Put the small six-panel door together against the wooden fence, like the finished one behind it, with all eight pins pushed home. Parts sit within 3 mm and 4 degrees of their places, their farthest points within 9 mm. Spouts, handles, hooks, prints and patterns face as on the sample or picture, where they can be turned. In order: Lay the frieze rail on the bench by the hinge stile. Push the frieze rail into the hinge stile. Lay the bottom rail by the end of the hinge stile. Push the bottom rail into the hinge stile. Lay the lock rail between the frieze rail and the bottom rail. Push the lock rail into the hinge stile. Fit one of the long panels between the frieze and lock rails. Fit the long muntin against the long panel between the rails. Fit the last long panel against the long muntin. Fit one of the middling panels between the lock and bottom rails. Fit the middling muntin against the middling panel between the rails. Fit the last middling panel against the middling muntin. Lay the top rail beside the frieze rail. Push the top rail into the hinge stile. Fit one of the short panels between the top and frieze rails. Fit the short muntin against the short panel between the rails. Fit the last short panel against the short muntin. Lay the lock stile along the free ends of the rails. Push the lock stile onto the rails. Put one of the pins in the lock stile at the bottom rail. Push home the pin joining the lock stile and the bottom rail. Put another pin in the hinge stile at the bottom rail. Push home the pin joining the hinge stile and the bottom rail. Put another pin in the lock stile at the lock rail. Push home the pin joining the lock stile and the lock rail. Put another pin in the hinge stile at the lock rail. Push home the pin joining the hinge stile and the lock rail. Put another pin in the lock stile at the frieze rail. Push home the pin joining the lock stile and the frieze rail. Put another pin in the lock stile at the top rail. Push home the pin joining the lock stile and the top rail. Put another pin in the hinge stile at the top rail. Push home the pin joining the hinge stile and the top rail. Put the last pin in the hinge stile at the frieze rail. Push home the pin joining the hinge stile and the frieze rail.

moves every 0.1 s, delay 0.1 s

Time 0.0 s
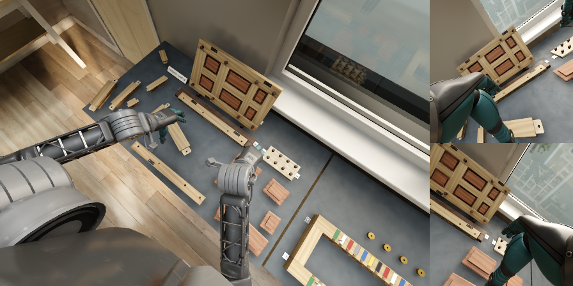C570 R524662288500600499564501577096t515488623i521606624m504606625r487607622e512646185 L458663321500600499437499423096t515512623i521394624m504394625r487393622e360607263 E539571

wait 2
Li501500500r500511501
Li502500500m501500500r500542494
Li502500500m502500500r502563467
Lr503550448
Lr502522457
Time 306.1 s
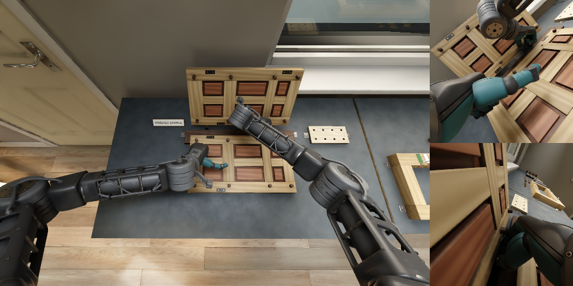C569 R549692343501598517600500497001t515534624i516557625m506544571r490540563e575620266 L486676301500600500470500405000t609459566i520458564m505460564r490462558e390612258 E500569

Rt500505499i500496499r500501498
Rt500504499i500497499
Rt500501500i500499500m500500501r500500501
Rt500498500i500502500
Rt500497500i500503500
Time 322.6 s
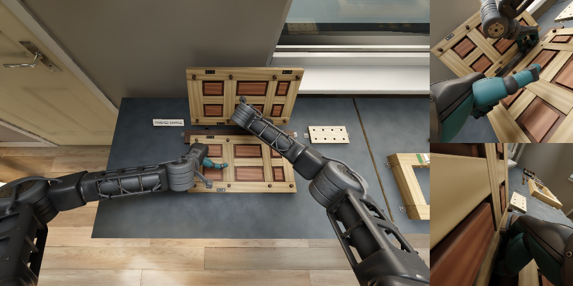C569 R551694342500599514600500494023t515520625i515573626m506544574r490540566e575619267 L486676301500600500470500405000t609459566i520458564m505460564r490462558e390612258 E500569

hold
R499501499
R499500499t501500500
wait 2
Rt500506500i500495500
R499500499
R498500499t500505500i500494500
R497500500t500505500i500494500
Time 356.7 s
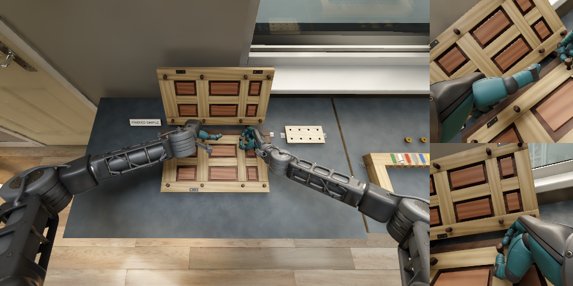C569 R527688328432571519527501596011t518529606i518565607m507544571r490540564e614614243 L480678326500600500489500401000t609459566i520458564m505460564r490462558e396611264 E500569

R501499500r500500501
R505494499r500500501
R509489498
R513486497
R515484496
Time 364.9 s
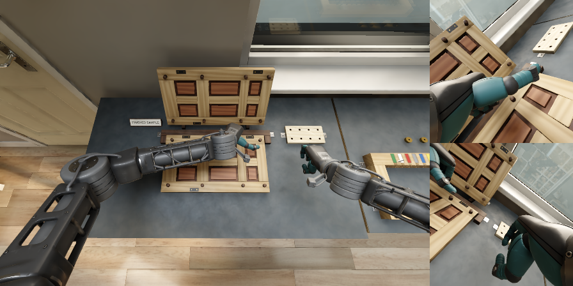C569 R581669296500600500501500600010t518529606i518565607m507544574r490540566e639575217 L517679321500600500460500408000t609459566i520458564m505460565r490462558e421614272 E500569

hold
hold
R506503493t499494500i499506500 L490498496500499500500t496508512i500504512m499502517r500498508
R514506485t498485502i498514502 L478495492501498500500t478519534i501495542m500478553
R521509476 L464497487500496501500t453525548i504461559m501459557
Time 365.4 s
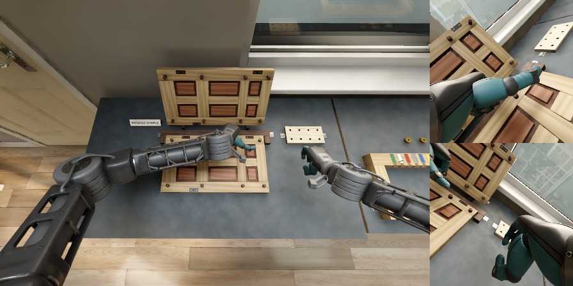C569 R583670294500600500501500600016t517525606i517569608m507544574r490540566e639575216 L513678320500600500461500408000t607464573i520462572m505463575r490461563e418614272 E500569

R524511473 L456499484500495500500t428521543e460497486
R525511474 L451500482500495500500t428510524e455494483
R523510476 L448500481500495500500t453504508e455492479
R518507481 L448500481499495500500t480508502i499501500m500501500r500500499
R513505486 L449500481499495500500t495493500i499508498m500508498r500499498
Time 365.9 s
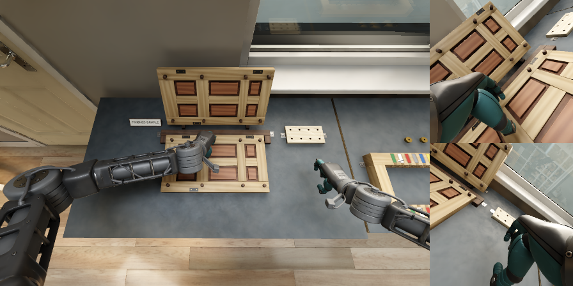C569 R595675281500600500501500600032t516514608i516579609m507544574r490540566e641569204 L489677312500600501469501405053t518489625i524421626m507421625r490460566e397612264 E500569

R507503493 L449500482500495500500t499499499i500499499m500499500r500499500
L449500482500495500500t499498499i500499500m499500500e461483471
L448500482500495501500t499499499i500495501m500495501r500500501e463479470
L449500482500495500500e466477468
L449500481499495500500i500498500
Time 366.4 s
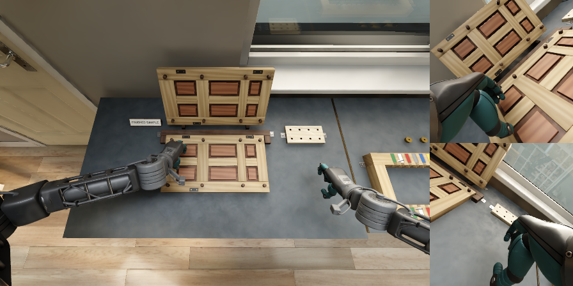C569 R598676278500600500501500600032t516514608i516579609m507544574r490540566e640567201 L461676302500600501478501402051t515487624i523422625m506422625r490459566e375604248 E500569

L449500481499495500500t500499500
L448500482500495500500
L448500482500495500500
L449500482500495500500
L449499482500495500500
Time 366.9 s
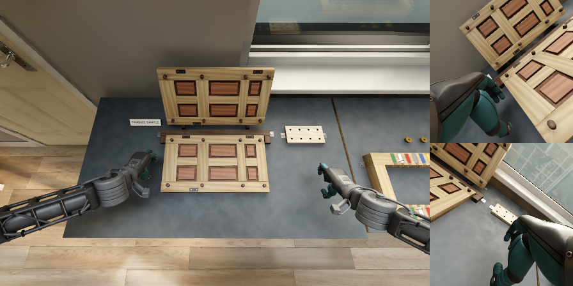C569 R598676278500600500501500600032t516514608i516579609m507544574r490540566e640567202 L433676293500600501487501401050t515486624i523421625m506421625r490459566e359589228 E500569

L449500481499495500500
L449500481499495500500
L453500483500495501500
L458500485500496501500
L468500489500497500500
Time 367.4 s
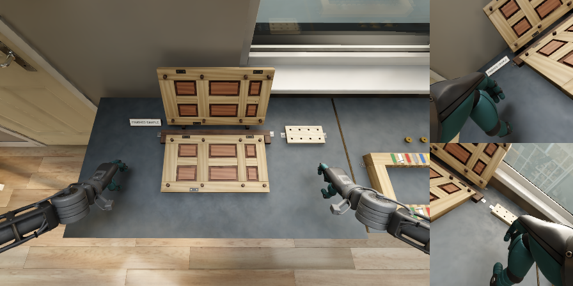C569 R598676278500600500501500600032t516514608i516579609m507544574r490540566e641567202 L406676283500600500496500400050t515486624i523421625m506421625r490459566e354571212 E500569

L477500492500498500500
L489500496
L497500499500499500500
hold
hold
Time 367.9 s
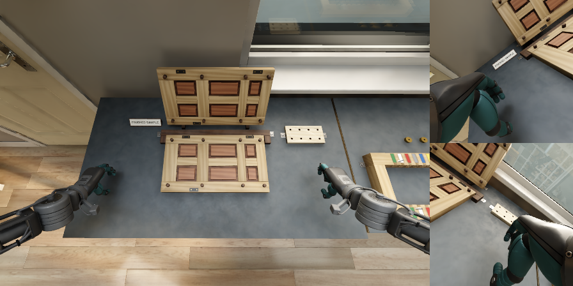C569 R598676278500600500501500600032t516514608i516579609m507544574r490540566e640567202 L398676280500600500499500400050t515486624i523421625m506421625r490459566e354564207 E500569

L500500500
Rt500499504i500503505m499500505
Rt501492512i502512513m498505523
Rt501483515i504520514m498528544
Rt497479510i505520508m501551543
Rt500484503i503511502m502550525
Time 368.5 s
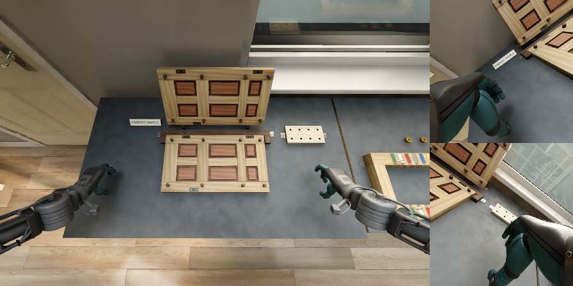C569 R598676278500600500501500600062t517501623i519598624m506558611r490540566e640567202 L398676280500600500499500400050t515486624i523421625m506421625r490459566e354564207 E500569

Rt499491499i504503500m501535506
Rt500496499i503501500m500517500
hold
Rt500499500i501501500
R496500500500499500500t500514501i501487501m500489500 L503501501
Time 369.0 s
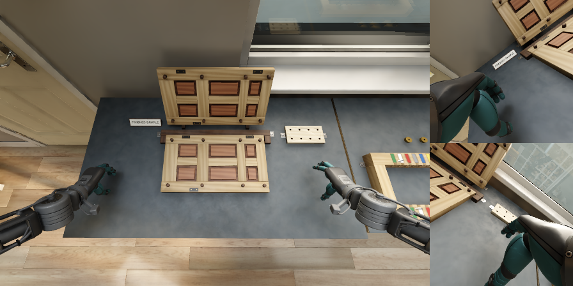C569 R598676278500600500501500600096t515488623i523606624m506605625r490540566e640567202 L398676280500600500499500400050t515486624i523421625m506421625r490459566e354564207 E500569

R488500500500495500500t500517501i500485501m500488500 L510501503499500500500
R478501500500490500500i500488500m500488500 L517501505
R470501499500485500500t500511500i500489500m500488500 L521501507499500500500
R464501499500483500500t500508500i500488500m500488500 L524501508499500500500
R460501499500482501500t500508500i500489500m500488500 L527501509498500500500
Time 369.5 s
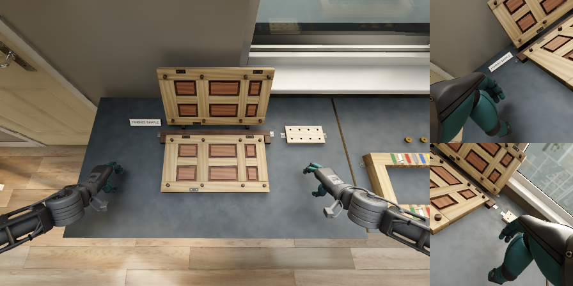C569 R587676278500600500484500599064t515508624i524586626m506588625r490540566e641569204 L406676283500600499499499400050t515486624i523421625m506421625r490459566e354569210 E500569

R460501499500481501500t500505500i500495500m500495500 L530501510
R460501499501481500500t500504500i500497500m500495500 L532501510498500500500
R460501499501481500500t501500500i500499500m500499500 L533502510498500500500
R459501499500481500500t501508499i500495499m500495499r500500499 L533502510498500500500e508523525
R460501499500481501500t500502500i500499500m500499500r499500500 L534501510
